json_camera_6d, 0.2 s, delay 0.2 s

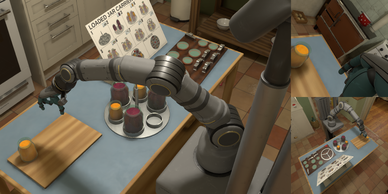R -322 44 1180, 1 73 69, -96 -20 22, 41, tips 12 3 104, 12 76 106, 5 36 62. Base. Camera 1816, 0 -73 -69
{"arm": {"position": [-0.322, 0.044, 1.180], "rotation": [-0.296, 0.657, -0.693, -0.955, -0.200, 0.219], "gripper": 0.041, "thumb": [0.012, 0.003, 0.104], "index": [0.012, 0.076, 0.106], "middle": [0.005, 0.036, 0.062]}, "base": [0.000, 0.000, 0.000]}

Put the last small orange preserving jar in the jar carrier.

{"arm": {"position": [-0.408, 0.120, 1.160], "rotation": [-0.317, 0.653, -0.688, -0.949, -0.214, 0.234], "gripper": 0.041, "thumb": [0.012, 0.003, 0.104], "index": [0.012, 0.077, 0.106], "middle": [0.005, 0.036, 0.062]}, "base": [0.000, 0.000, 0.000]}
